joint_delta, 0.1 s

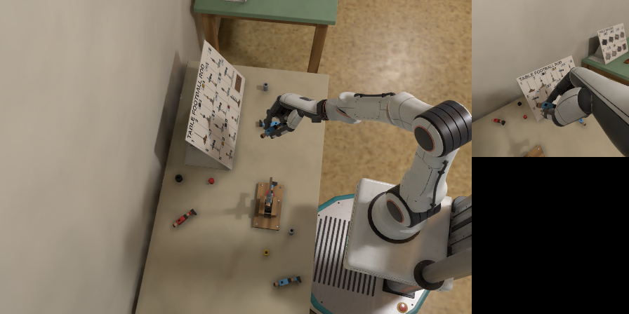R joints 48 6 142 -63 -43 105, 504 -196 320, 46 48 -75, 73 -68 2, 2, tips 21 50 177, 23 83 178, 9 63 89, -14 60 80, -31 59 72. Torso joints 589. Base. Camera 404 454 1759, 12 -34 -93, -97 -25 -4

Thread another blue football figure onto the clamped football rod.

R494455472328420649498t502518494i502483494m500499501r500500500l501499500 B500500500
